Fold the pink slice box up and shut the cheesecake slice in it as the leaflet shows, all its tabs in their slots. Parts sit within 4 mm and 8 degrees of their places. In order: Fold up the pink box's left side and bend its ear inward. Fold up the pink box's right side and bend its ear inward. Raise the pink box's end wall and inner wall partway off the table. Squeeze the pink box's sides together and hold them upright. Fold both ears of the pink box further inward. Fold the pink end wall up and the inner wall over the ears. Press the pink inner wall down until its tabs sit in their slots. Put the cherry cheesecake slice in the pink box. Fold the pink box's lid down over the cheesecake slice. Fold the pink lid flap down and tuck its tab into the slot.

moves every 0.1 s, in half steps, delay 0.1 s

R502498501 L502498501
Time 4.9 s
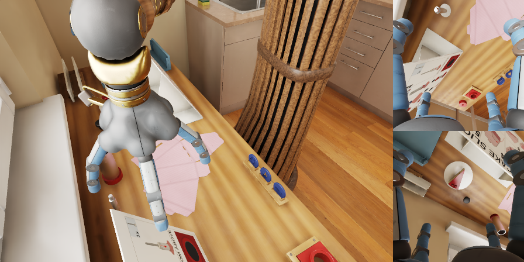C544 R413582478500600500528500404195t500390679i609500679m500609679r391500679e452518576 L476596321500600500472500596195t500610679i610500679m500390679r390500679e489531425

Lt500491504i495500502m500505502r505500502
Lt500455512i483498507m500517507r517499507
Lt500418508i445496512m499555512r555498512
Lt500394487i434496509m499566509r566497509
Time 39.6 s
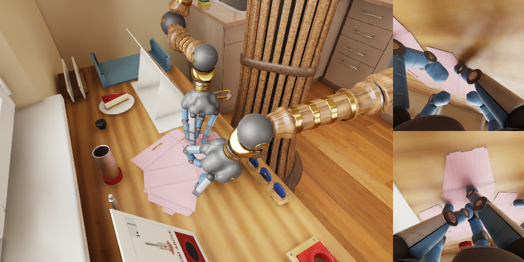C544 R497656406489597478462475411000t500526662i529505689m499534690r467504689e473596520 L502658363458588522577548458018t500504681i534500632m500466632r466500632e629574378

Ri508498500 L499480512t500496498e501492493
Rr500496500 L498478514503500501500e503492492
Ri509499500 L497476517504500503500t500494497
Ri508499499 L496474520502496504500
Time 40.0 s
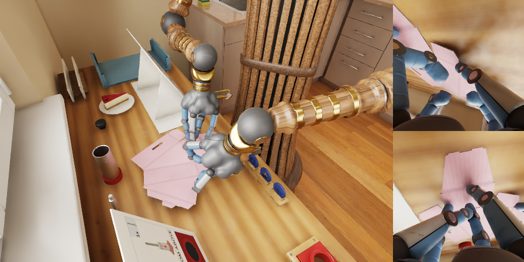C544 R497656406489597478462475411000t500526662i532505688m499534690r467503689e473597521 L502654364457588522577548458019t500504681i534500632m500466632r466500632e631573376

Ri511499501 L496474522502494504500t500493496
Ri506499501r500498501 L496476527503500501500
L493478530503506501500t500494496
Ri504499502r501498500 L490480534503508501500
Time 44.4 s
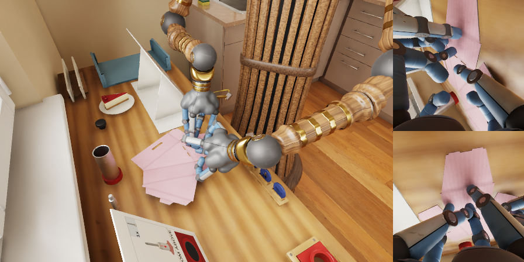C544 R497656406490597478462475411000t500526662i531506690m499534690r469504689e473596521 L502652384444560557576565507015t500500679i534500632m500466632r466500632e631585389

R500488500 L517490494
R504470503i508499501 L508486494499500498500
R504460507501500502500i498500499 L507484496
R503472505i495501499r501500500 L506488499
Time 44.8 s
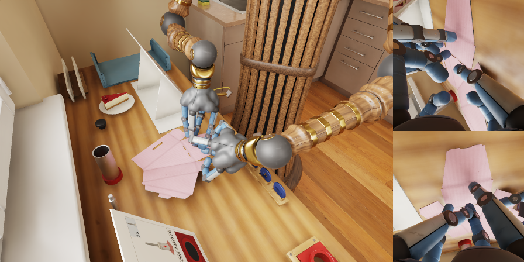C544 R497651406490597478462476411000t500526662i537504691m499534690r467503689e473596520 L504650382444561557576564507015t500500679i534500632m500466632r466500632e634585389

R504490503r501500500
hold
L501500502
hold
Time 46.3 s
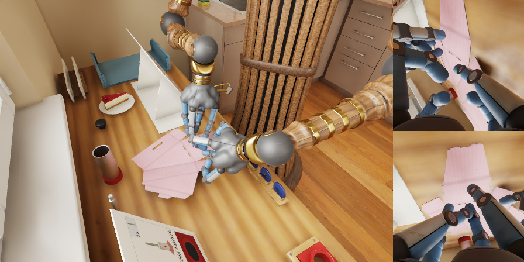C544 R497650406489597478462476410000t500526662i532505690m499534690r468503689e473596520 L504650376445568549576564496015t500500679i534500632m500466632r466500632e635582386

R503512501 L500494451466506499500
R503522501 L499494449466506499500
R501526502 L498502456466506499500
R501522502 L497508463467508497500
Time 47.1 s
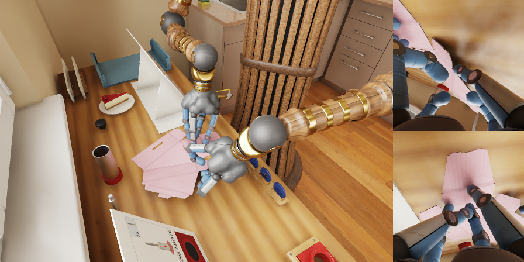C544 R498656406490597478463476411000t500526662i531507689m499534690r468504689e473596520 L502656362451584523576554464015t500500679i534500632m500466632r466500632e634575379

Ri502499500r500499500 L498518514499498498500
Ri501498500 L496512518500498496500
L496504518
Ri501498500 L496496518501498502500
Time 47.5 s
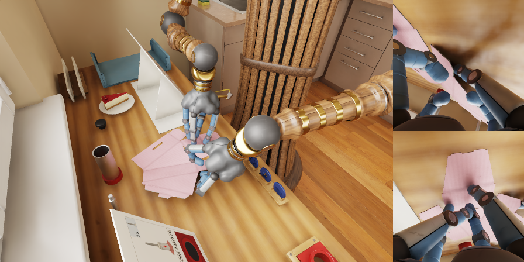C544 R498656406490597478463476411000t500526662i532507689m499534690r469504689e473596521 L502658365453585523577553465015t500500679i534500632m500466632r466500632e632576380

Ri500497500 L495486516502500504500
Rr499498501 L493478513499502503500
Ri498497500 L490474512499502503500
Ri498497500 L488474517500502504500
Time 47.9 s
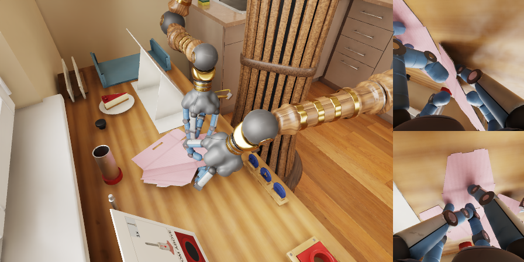C544 R498656406489597478463475411000t500526662i532506689m499534690r469504690e473596520 L500654368451584523576555465015t500500679i534500632m500466632r466500632e633577380

Rr497498501 L493474521499504507500
Ri500497501r495498501 L497474526498506510500
Rr496498501 L500478527500506513500
Ri502496501 L501484529503506514500e520510512
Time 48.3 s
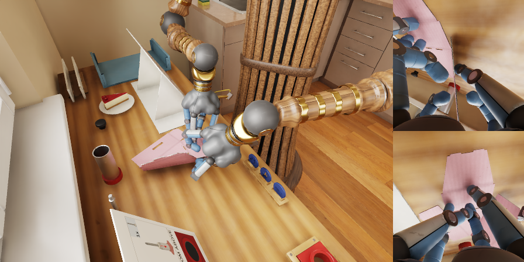C544 R498656406490597478463475411000t500526662i530506690m499534690r469504690e473596520 L499649373446580525571559461016t500501679i534500632m500466632r466500632e637579382

Ri505496501r497498500 L500488527503508514500
Ri503496500r495498500 L500492522503510514500t500498499
Rr492498501 L497496521508508507500
Ri503496501r495498500 L496496524515506499500
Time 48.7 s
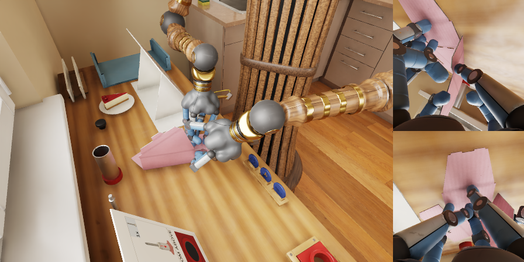C544 R498656406489597478462475411000t500526662i529505689m499534690r469504689e473596520 L498647378441575530563566460016t500501679i534500632m500466632r466500632e639581385

Ri505497501 L495498525519508497500t500498499
Rr498498500 L496502527519510497500
Ri507497501r494498501 L496506527520510499500t500498499
Rr493498502 L496508527520510499500
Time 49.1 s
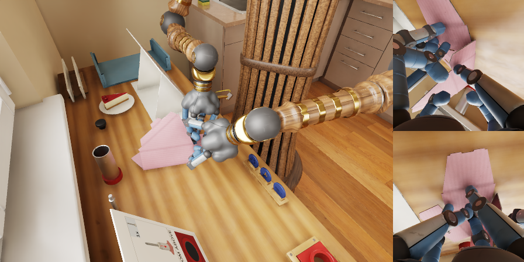C544 R498656406489597478462475411000t500526662i528505689m499534690r468504689e473596520 L497648384444570544562571465014t500499678i534500632m500466632r466500632e634580384

Ri508497500 L496512524520510499500
L497510517518506500500
Ri509498500r496497501 L506498495511494499500t500501500
Ri507498499 L515488468501480497500
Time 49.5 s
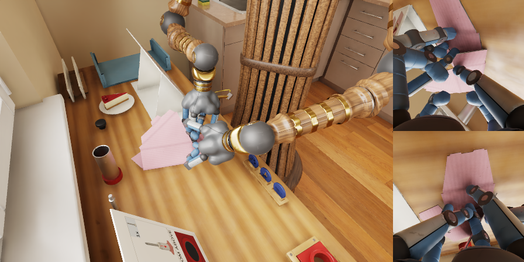C544 R498656406489597478462475411000t500526662i531505688m499534690r467504689e473596520 L497649386446564554561574473013t500498678i534500632m500466632r466500632e630581385

Ri511498501r496497501 L519494453495474498500t500502501e539504503
Ri514498502 L518510451494474496500t500502501e533504503
Ri504498502r496497502 L522528455489476488500t500502501e521496496
L526540467487480479500
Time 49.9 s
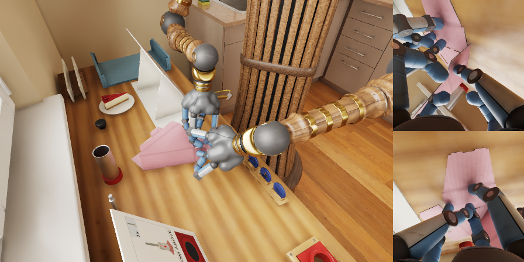C544 R497656406489597478463475411000t500526662i535505688m499534690r468504689e473596520 L501652376440570540569570481015t500500678i534500632m500466632r466500632e638582386

Ri502498502r498497501 L525536487495484478500
Rr497497501 L521526507507488483500
Ri503499502r496497501 L511510517513492494500t500499500
Ri503499501r495497501 L500496518514496502500
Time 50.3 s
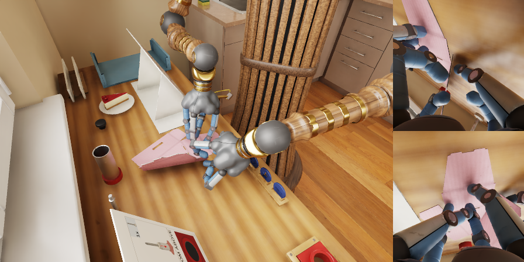C544 R498656406489597478463475411000t500526662i533505689m499534690r468504690e473596520 L505658375445575536578562490015t500501679i534500632m500466632r466500632e639582386

Ri503499501r498497500 L496490520515498504500
Ri505499502r497497500 L498490523515500504500
Ri506499502r496497501 L496492527514502506500
Ri504499501r497497501 L493492526514502506500
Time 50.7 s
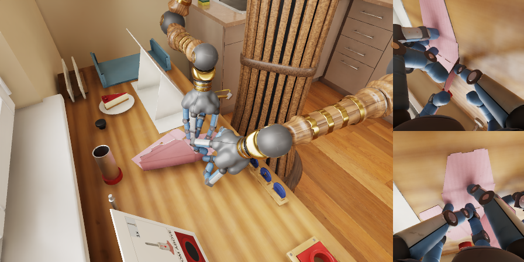C544 R498656406490597478463475411000t500526662i532505689m499534690r467504690e473596521 L504656380442569544576565498015t500501679i534500632m500466632r466500632e638584389

Ri504499501 L489492523513502504500
L485492519513502504500t500499499
Ri503499501r496497501 L480492514513504504500
Ri504499501 L476492510513504503500
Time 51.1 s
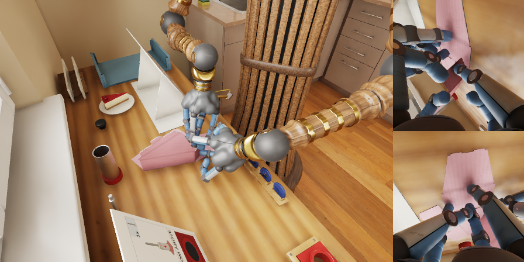C544 R498656406489597478463475411000t500526662i531505689m499534690r468504690e473596520 L501654384441562552574567503016t500501679i534500632m500466632r466500632e634585390

Ri504499501r495497501 L473492505511502504500
Rr497498500 L470492499511502504500e460488487
L471496496513502503500t500498499e452486484
Ri505498501r496498500 L472500494511504504500e449486488
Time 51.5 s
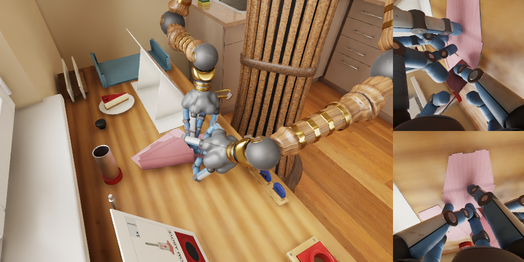C544 R498656406489597478463475411000t500526662i531506689m499534690r467503690e473596520 L495652384441556559573568508015t500500679i534500632m500466632r466500632e625583388

L479502495e461490493
Rr498498500
Rr499498500 L516498505
Ri504498502 L538498510498500501500
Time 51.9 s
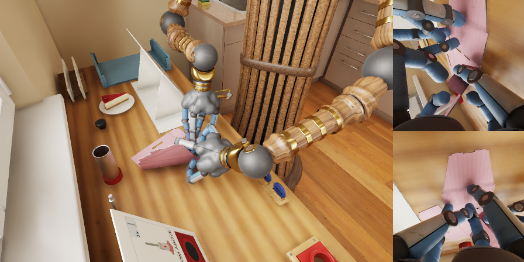C544 R498656406490597478463475411000t500526662i532506689m499534690r467503689e473596521 L493653384442554561572569508014t500499678i534500632m500466632r466500632e622582387

L554500504
L555502499t500501501
R500498500 L538500496
R501486502i503497501r499498501e511506495 L517492494
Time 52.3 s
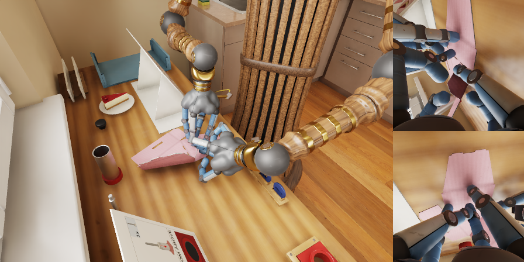C544 R497656406489597478462476411000t500526662i532505690m499534690r466502689e473596520 L503653384441554560571569508015t500500679i534500632m500466632r466500632e632586391

R504470503i504498501r500500501 L508486494499502498500
R503460505i502501500r502502500 L509484496e504488487
R503472505 L508490498
R502490504i501502500 L504496500
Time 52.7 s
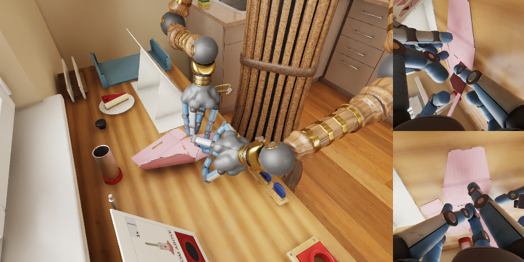C544 R498649407489597478463476410000t500526662i533504690m499534690r467503690e473597520 L505650382442555560572569507015t500500679i534500632m500466632r466500632e634584389

Ri503501500
Ri503501500r501500500
Ri503500500
hold
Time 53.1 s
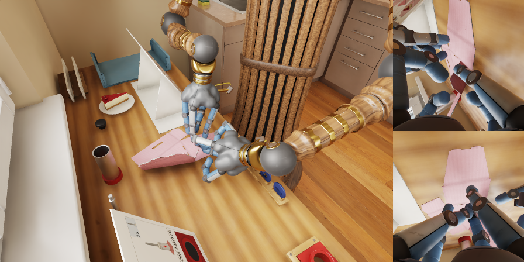C544 R498649407489597478462476410000t500526662i528505689m499534690r468503690e473597520 L505650382442555560572569507015t500500679i534500632m500466632r466500632e634584389

R493502495498500501500i505500501
R478506478496502502500i505500501
R461510463495502503500
R452512455493502504500i506500501
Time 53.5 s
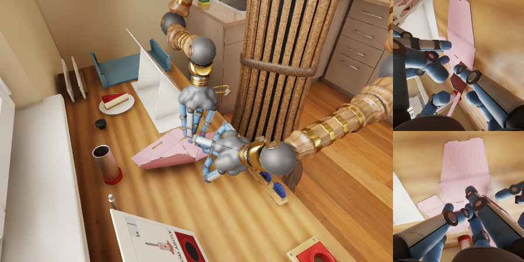C544 R493651402488597477462474411000t500526662i527505689m499534690r468503690e474597518 L505650382442555560572569507015t500500679i534500632m500466632r466500632e634584389

R449512452491504504500
R452512455491504504500
R461508462490502503500i506500501
R467506470493502504500
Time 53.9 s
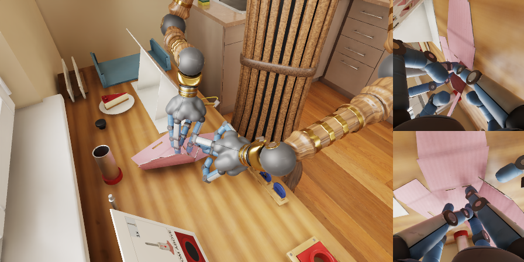C544 R482654392485595472461468414000t500526662i527505689m499534690r468503690e474597514 L505651382442555560572569507015t500500679i534500632m500466632r466500632e634584389

R479506477495502503500i506500501
R495508480i506500501
R504506482i506500501 L504496500
R512500483498496501500 L511492499500498500500
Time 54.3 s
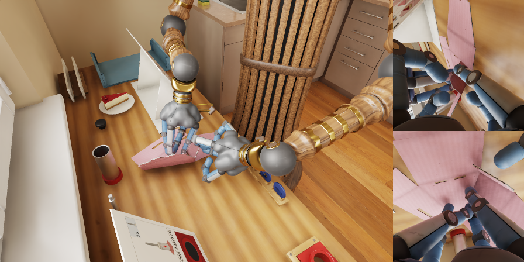C544 R480655387484594470460466415000t500526662i526505689m499534690r468503690e475597510 L505650382442555560572569507015t500500679i534500632m500466632r466500632e634584389

R514498484498494501500 L516486496500496500500
R519498484498492501500 L522480495500496500500
R522498482500490500500 L528476493500496500500
R526498480500490500500 L531474491500496500500
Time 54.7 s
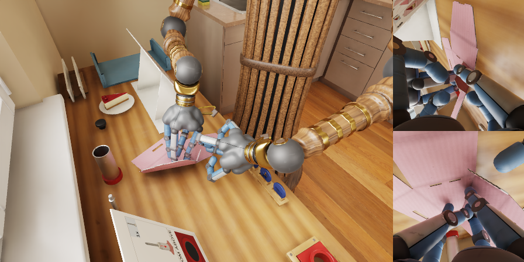C544 R483655382486594469465466413000t500526662i525505688m499534690r468503690e474597507 L509647381440555558572569510015t500500679i534500632m500466632r466500632e640585391

R528500479498488501500 L531472491500494500500
R527500478498488501500 L532472493501494502500e533498503
R525498478500488500500i507500501 L532472493501496502500e532496502
R527498478500488500500 L533472490500496500500
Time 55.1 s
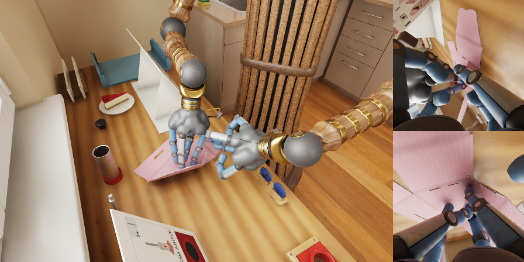C544 R489655377488594468473466410000t500526662i525505688m499534690r468503690e474597501 L516641378437554555571569513015t500500679i534500632m500466632r466500632e649586392

R524498477500488500500 L531472491502496499500
R525498478497488499500 L531472491500494500500
R525498478497488499500 L529474492500494500500
R525498478500488500500 L528476493500496500500
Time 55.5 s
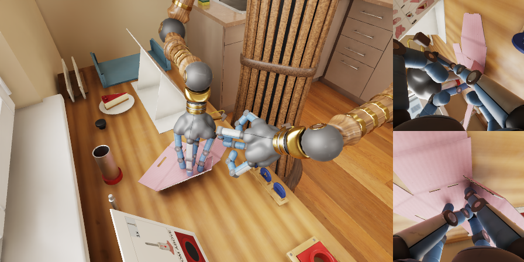C544 R495655372492594467482466408000t500526662i525505688m499534690r468503690e474596496 L522635376435555552571569516015t500500679i534500632m500466632r466500632e656586395

R524498477500488500500 L524482495500496500500
R527498478500488500500 L520492495500494500500
R525498478498490501500 L513498495500494500500
R523498479497488499500 L513498495500494500500e510498502
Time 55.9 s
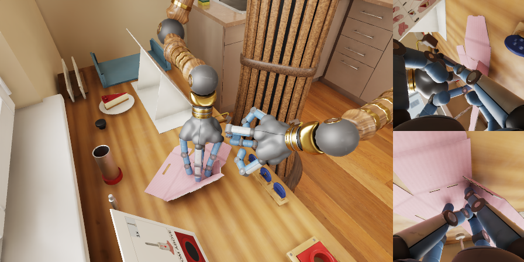C544 R500655366494594467490466406000t500526662i525505688m499534690r468503690e473594490 L526633374432555549570569519015t500500679i534500632m500466632r466500632e660587398

R521498478499488498500 L512498496
R521498480500490500500 L512498496500496500500
R518500487500494500500 L508500498
L504498500500498500500
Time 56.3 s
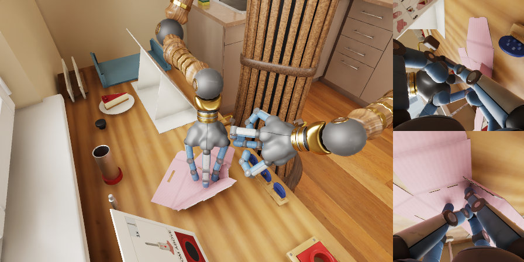C544 R505655362497594466496466406000t500526662i525505688m499534690r468503690e473593484 L529633373431555548569569521015t500500679i534500632m500466632r466500632e663587399

R501498502 L501498502
hold
hold
hold
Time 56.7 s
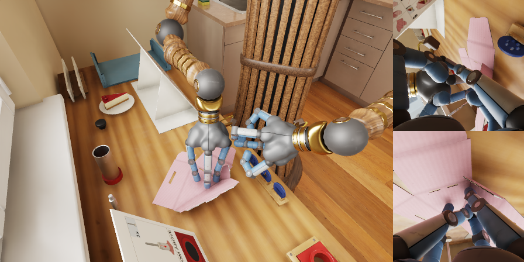C544 R505655362497594466496466406000t500526662i525505688m499534690r468503690e473593484 L529633373431555547569569522015t500500679i534500632m500466632r466500632e663587399

hold
R497500504
hold
R499498503
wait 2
Re487494493
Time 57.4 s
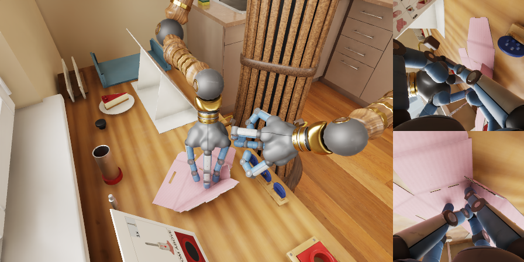C544 R505655362497594466496466406000t500526662i525505688m499534690r468503690e473593485 L529633373431555547569569522015t500500679i534500632m500466632r466500632e663587399

Re471482488
Re459470480
R499498503500498500500e455462478
Re454460476
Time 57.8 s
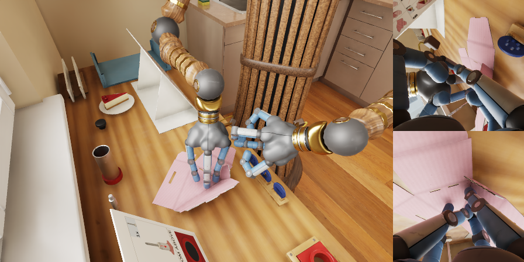C544 R505655362497594466497466406000t500526662i525505688m499534690r468503690e465587482 L529633373431555547569569522015t500500679i534500632m500466632r466500632e663587399

Re455460473
Re459460471
R501498502e461456471
Re462454470
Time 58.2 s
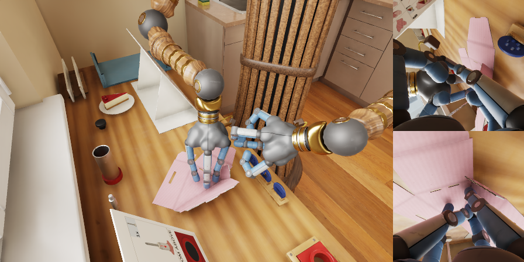C544 R505655362497594466497466406000t500526662i525505688m499534690r468503690e456578476 L529633373431555547569569522015t500500679i534500632m500466632r466500632e663587399

Re466454468
Re469452469
Re470452468
Re475454468
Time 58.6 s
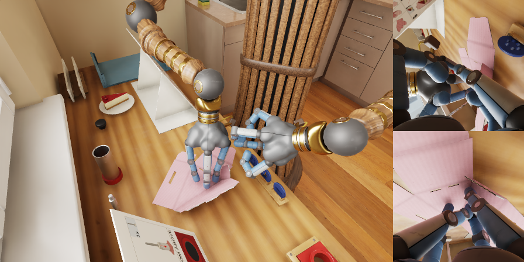C544 R505655362497594466497466406000t500526662i525505688m499534690r468503690e449568470 L529633373431555547569569522015t500500679i534500632m500466632r466500632e663587399

hold
hold
hold
R493486508503492501500e486480494 L500500504499498498500
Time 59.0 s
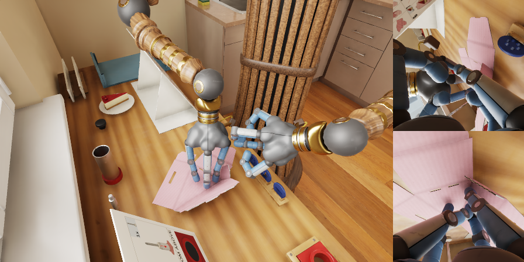C544 R505655362497594466497466406000t500526662i525505688m499534690r468503690e447565468 L529633373431555547569569522015t500500679i534500632m500466632r466500632e663587399

R487474513504482500500 L500500504498498496500
R479462515509472500500 L498502505497498495500
R475456517511466499500 L496502506496496496500
R473456518511464499500 L496502506495494494500
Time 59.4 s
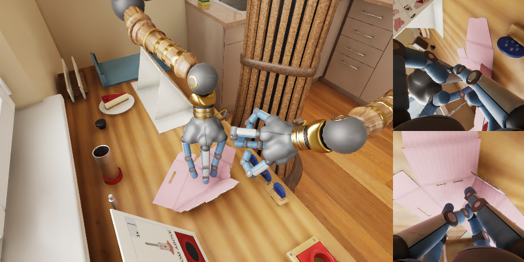C544 R501650364501595470512470405000t500526662i525505688m499534690r468503690e440556468 L528634373432557545571567522015t500500679i534500632m500466632r466500632e663587400

R476458519511462499500 L499504507495494494500
R477460516508462498500e470442490 L499502507495494494500
R478462513507464496500 L496504506494494492500
R477464512507464496500 L497506508493494490500
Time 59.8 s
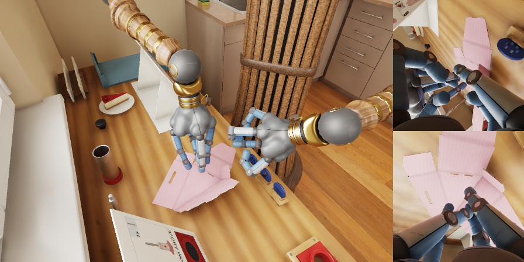C544 R496641368510597478538476411000t500526662i525505688m499534690r468503690e433544467 L528635374433562540573565522015t500500679i534500632m500466632r466500632e665587400

R479468511506462495500 L497506508493494490500
R479472511504462494500 L496506506493492490500
R479476511504464494500 L496506509491490491500
R479480511503464492500 L496506511490490489500e500496496
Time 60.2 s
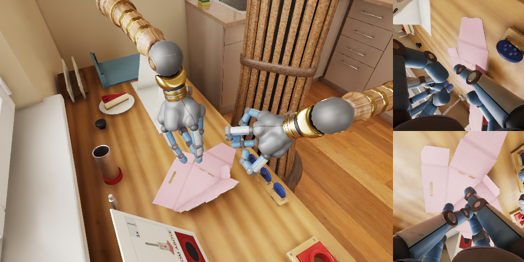C544 R491634371520597486563477426000t500526662i525505688m499534690r468503690e429537469 L527637375436570531577560524015t500500679i534500632m500466632r466500632e665587400

R479484511500464491500 L495506512489488488500e499496494
R478490513497464490500 L493510513487486487500
R474498515495464489500 L491512513487486487500
R470510520492466488500e496512522 L490514516484484486500
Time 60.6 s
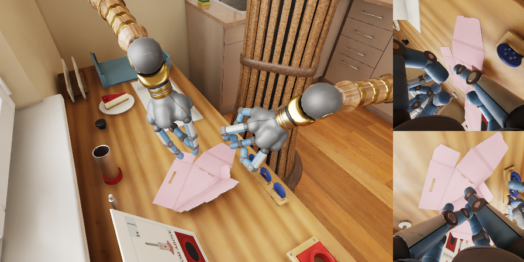C544 R487632373528595491577472443000t500526662i525505688m499534690r468503690e427536473 L525639376440577520579555526015t500500679i534500632m500466632r466500632e665587400

R467522528491468487500 L491516518480480483500
R463536534489472488500 L489516519478476482500
R462548539487476487500 L489518519478474482500
R464556540487482488500 L488516517478476484500
